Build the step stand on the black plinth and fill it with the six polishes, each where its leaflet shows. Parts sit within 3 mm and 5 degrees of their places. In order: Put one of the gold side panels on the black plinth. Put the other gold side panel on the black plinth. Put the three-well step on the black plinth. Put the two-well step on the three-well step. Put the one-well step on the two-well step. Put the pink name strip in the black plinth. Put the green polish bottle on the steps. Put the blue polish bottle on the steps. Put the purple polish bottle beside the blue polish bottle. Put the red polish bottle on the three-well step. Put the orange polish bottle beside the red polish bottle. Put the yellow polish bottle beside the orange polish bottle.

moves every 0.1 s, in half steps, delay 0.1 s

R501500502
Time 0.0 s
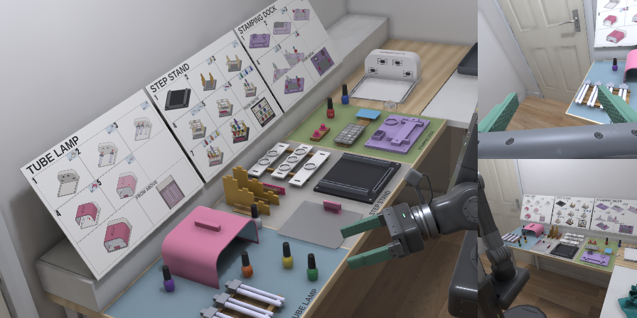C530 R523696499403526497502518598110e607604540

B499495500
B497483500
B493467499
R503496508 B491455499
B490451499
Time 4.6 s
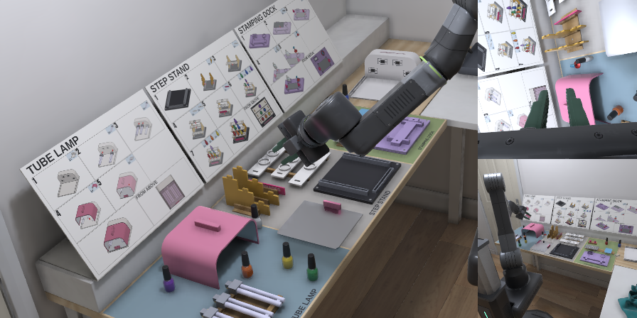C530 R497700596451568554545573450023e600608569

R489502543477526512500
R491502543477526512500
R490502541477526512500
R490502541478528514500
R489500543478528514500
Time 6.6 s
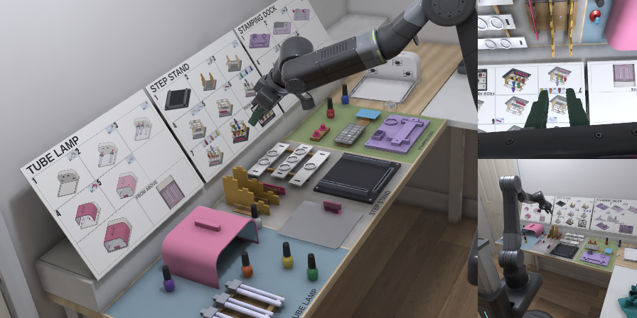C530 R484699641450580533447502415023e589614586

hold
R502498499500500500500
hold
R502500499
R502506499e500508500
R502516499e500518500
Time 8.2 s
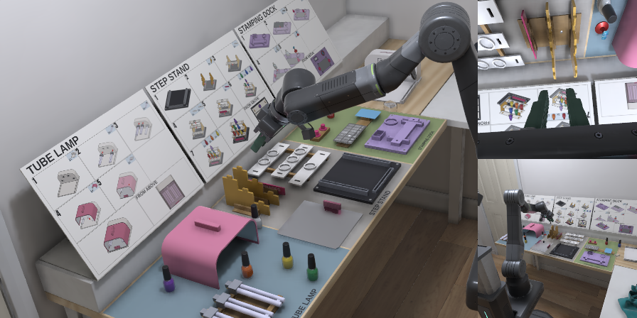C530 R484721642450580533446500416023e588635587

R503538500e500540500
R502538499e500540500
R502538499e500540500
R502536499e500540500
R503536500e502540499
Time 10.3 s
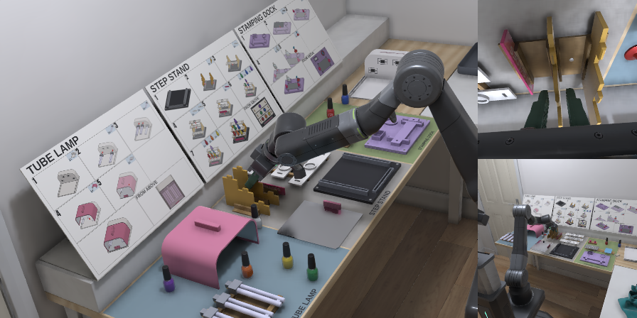C530 R476753650450580532446500416023e576660593

hold
R502498499
R503498498500500500476
hold
hold
hold
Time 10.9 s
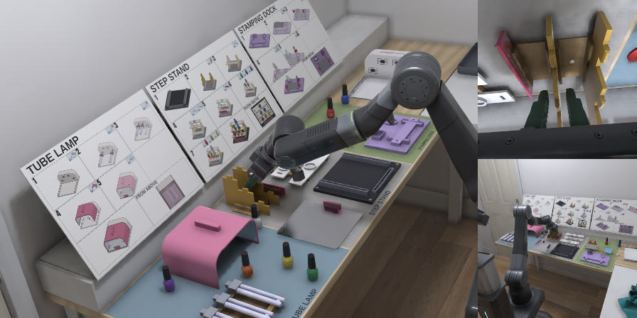C530 R475753650450580532446500416023e576661593

hold
hold
hold
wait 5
R503482500
R504468499
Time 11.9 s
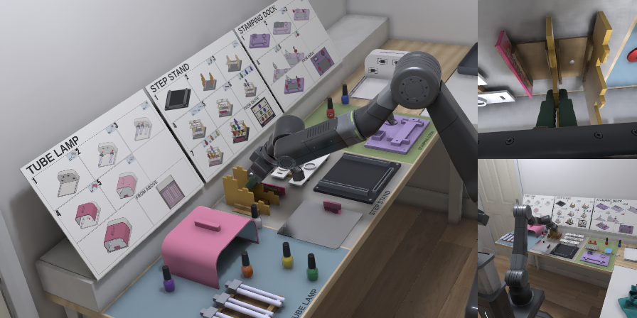C530 R475753650450580532446500416004e576660593

R515458497
R528458497
R549470509
R566486524
R582496535
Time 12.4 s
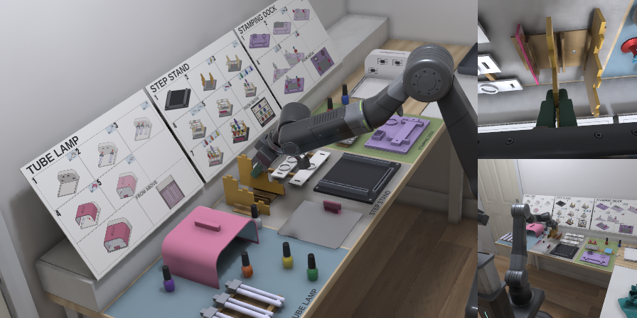C530 R483744651449580532446499416004e586655592

R591496538
R595494540
R595496540
R592496540
R594496539
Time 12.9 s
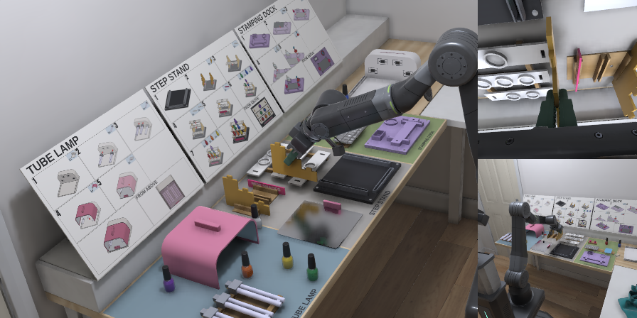C530 R508743662449580532446499416004e600648593

R594496539502498499500
R595496540
R595496540
R594494539
R592494540
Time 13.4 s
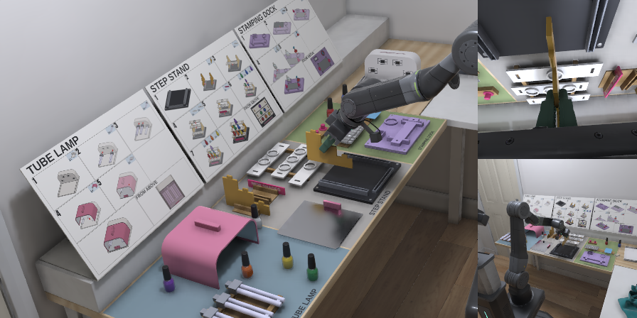C530 R533743673449580532447500415004e613645593

R591496538
R583498534
R569502527
R543510519
R521516509
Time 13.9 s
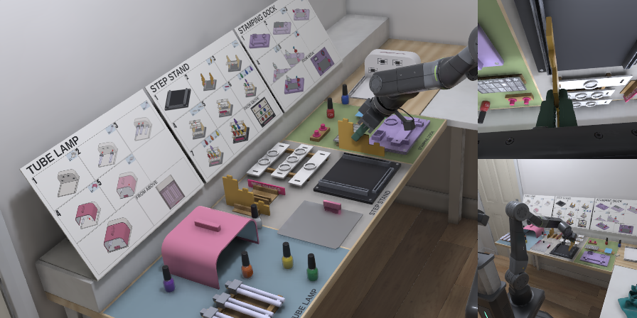C530 R555743682449580532447500415004e620644594

R508512501
R502504499
hold
hold
hold
hold
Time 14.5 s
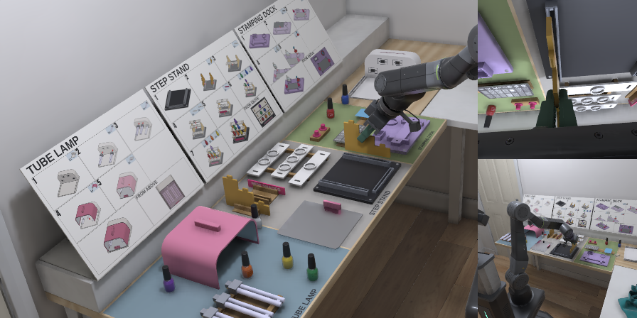C530 R556745683449580532447500415004e619644595

R499498498
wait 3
R499502498
R498506497
R498508497
R499510498500502500500
R499510498
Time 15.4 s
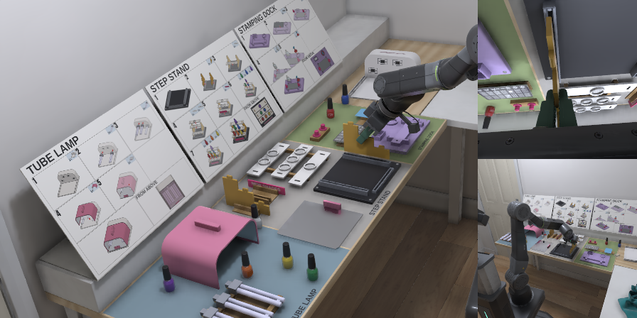C530 R556746682449580532447500415004e618645596

R499510498
R500510497
R500510497
R500510497
R500510500
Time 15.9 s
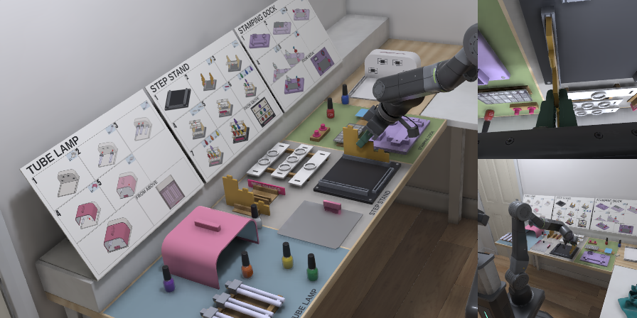C530 R555750682450580532446500416004e617645597

R502510499
R500508497
hold
hold
R500498500500500500516
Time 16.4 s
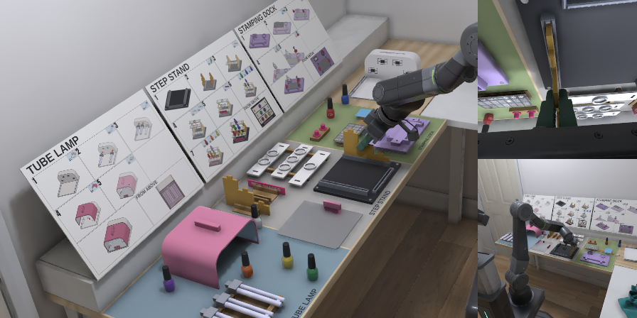C530 R555752682450580532446500416004e616645598

hold
hold
hold
hold
R500500497
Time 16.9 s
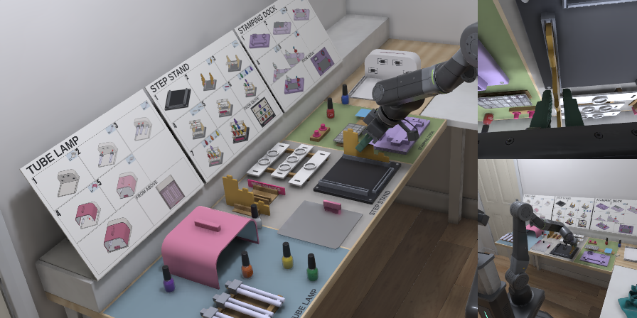C530 R555752683450580532446500416020e616645598

hold
hold
hold
hold
hold
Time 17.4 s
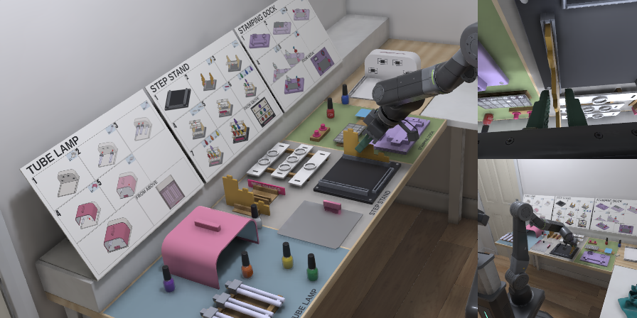C530 R555752682450580532446500416020e616645598

hold
hold
R508486494
R518470487
R526452481
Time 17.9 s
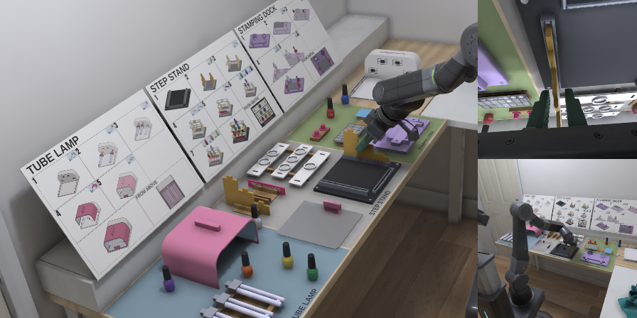C530 R556750682450580532446500416020e619644596

R525444480500500500504
R506454481
R480470480
R451486469
R428492458
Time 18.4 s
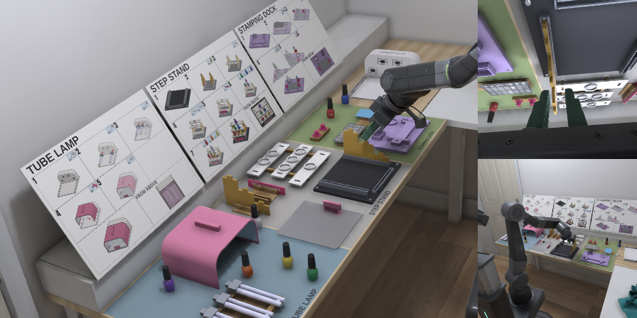C530 R557739676450580532446500416024e623642587

R414494448
R410494446
R412494445
R410494446
R409494445
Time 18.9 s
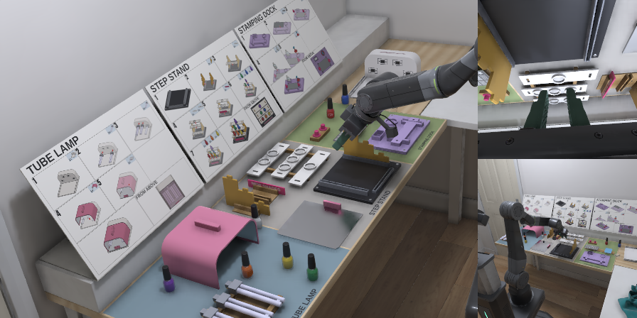C530 R533738663450580532446501416024e617643586

R409494445
R412494445498500501500
R410494446
R410494446
R410494446
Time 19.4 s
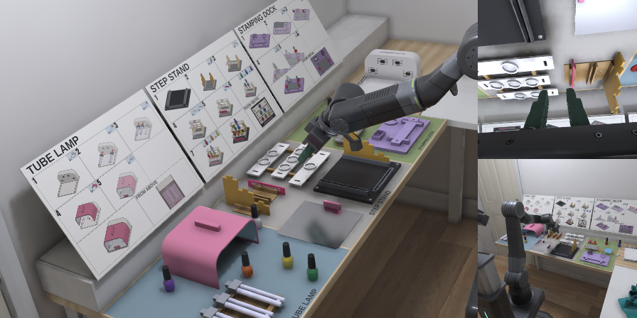C530 R508736648450581532446500416024e605646585

R412494445
R413494447
R418494451
R428496458
R448504476
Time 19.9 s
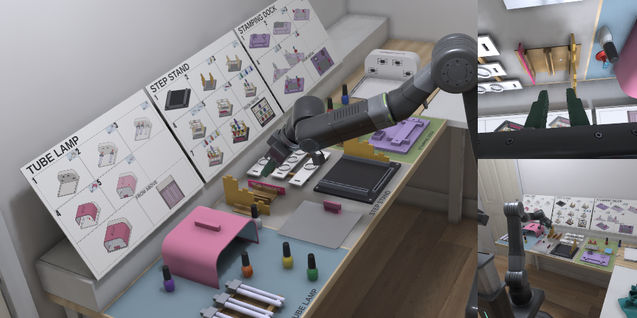C530 R484735634450581532446500416024e590651583

R469512495
R487508502
hold
hold
hold
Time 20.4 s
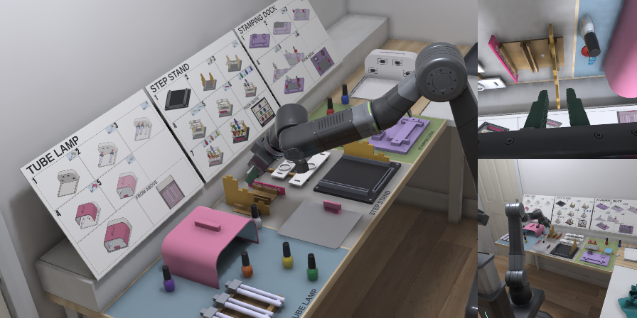C530 R478737632450580532446500416024e586653583

hold
hold
R503498500
R504498502
hold
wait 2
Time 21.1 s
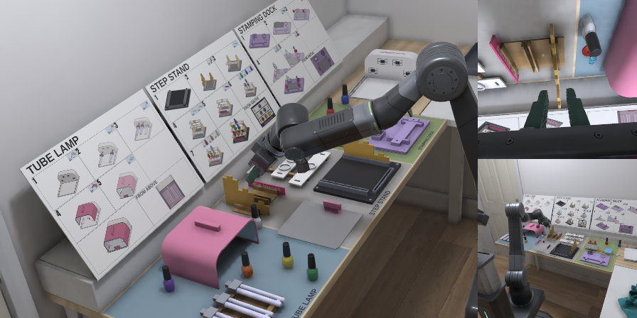C530 R478737633450580532446500416024e586653583

R495508503
R487520509
R478536518501500502500
R472548523
R471548521
R474542516
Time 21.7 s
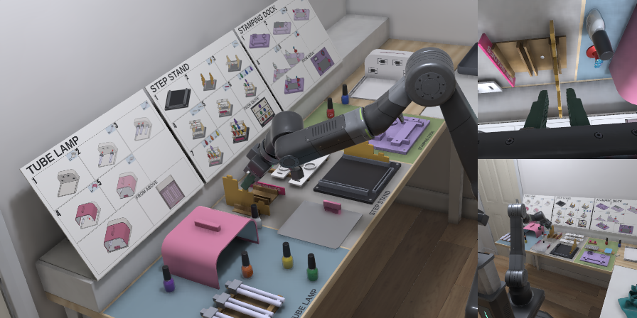C530 R473746637450580532446500416024e577659587

R484532512
R490526510
R496512505
hold
hold
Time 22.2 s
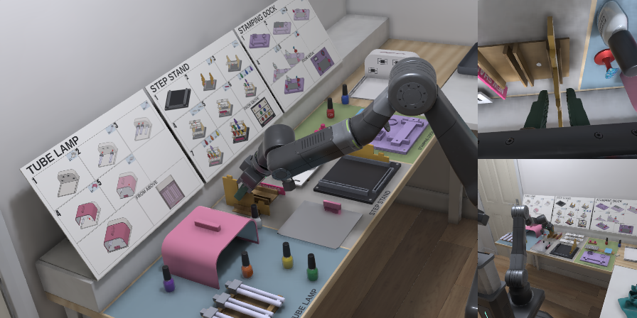C530 R469753639449580532446500416024e573662588

R502498499500500500476
hold
hold
hold
hold
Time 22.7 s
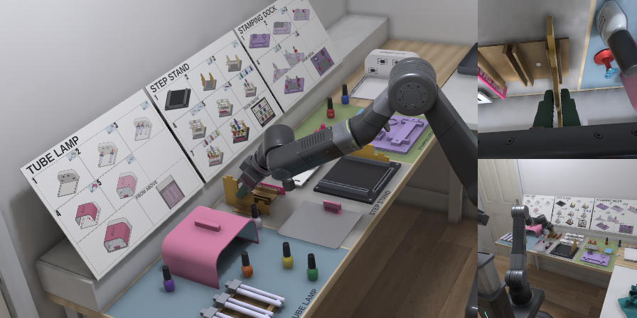C530 R469753639449580532446500416004e573662588

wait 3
R503484500
R504468499
R515456497
R531458495
R554472500
